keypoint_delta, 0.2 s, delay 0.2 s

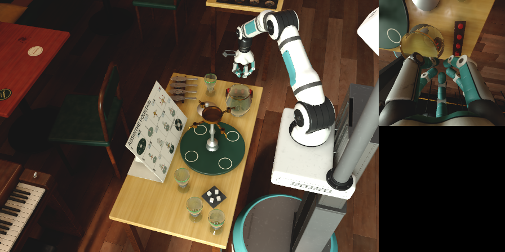R 216 1383 1451, 1 100 -9, 89 4 46, 23, tips 0 -23 145, 18 -6 145, 10 14 145, -10 14 145, -17 -5 145. Base. Camera 1609, -4 78 62, 100 5 0

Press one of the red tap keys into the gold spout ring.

R546573546518502526478499506t500507497i493503496m496494495r504494495l507502495 B500500500
